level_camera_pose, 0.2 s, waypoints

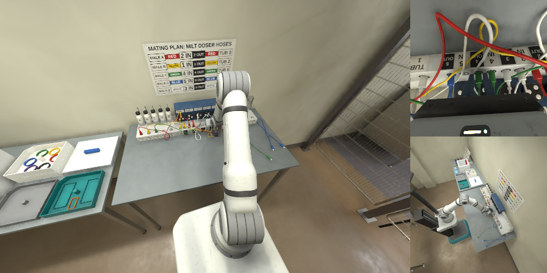R 44 678 776, -15 69 71, -98 1 -21, 19. Base. Head -17 47. Camera 747, 0 73 68, 100 0 0
R511670444485569571402501479019 B500500500 E500500

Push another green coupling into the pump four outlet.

R511670444485569571402501479028 E500499
